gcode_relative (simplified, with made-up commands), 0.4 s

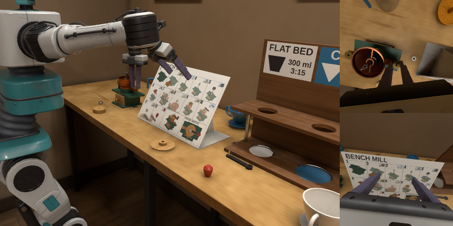R 557 -261 253, 71 -4 -71, -5 -100 0, 114. L 571 92 119, 0 -1 -100, 37 -93 0, 24. Base. Camera -198 -1109 492, 61 72 -34, 77 -64 3

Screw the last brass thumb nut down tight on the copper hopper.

T2 G91 G1 X-0.2 Y0.1 Z-0.2 A-0.3 B-0.3 C-50.2 S0.0
